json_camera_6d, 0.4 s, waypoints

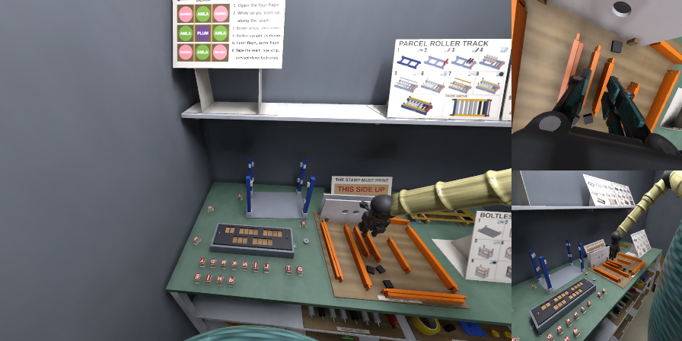R 517 277 787, 22 64 74, 98 -14 -17, 30. Base. Camera 805, 0 -81 -58
{"arm": {"position": [0.517, 0.277, 0.787], "rotation": [0.007, -0.757, 0.653, 0.975, -0.139, -0.172], "gripper": 0.030}, "base": [0.000, 0.000, 0.000]}

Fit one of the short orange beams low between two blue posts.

{"arm": {"position": [0.658, 0.344, 0.750], "rotation": [0.073, -0.585, 0.808, 0.997, 0.033, -0.066], "gripper": 0.030}, "base": [0.000, 0.000, 0.001]}
